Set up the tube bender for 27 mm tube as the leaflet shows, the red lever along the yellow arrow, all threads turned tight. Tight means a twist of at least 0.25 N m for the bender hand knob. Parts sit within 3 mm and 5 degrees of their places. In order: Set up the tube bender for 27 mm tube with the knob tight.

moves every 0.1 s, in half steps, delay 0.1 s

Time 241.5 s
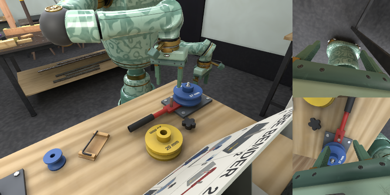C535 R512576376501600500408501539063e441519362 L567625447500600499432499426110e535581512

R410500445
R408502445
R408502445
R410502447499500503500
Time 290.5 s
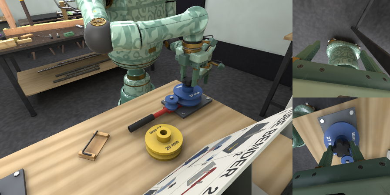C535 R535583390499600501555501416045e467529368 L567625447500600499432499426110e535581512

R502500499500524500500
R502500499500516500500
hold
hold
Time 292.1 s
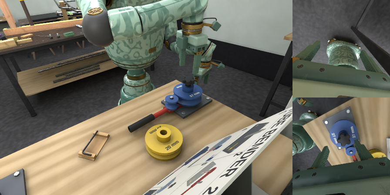C535 R533568394499600501543501410070e468522366 L567625447500600499432499426110e535581512

R480478535
R490490517
hold
hold
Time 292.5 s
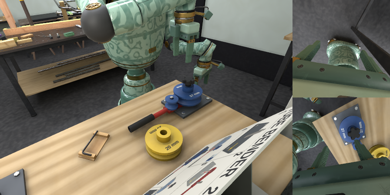C535 R529562401499600501543501410070e468520366 L567625447500600499432499426110e535581512

hold
hold
hold
hold
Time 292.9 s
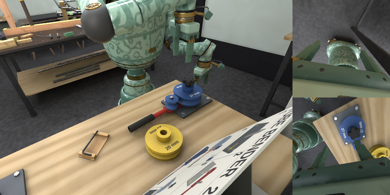C535 R529562401499600501543501410070e468520366 L567625447500600499432499426110e534581512

hold
hold
hold
hold
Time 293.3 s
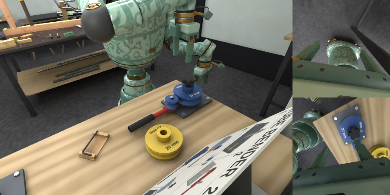C535 R529562401499600501543501410070e468520366 L567625447500600499432499426110e534581512

done
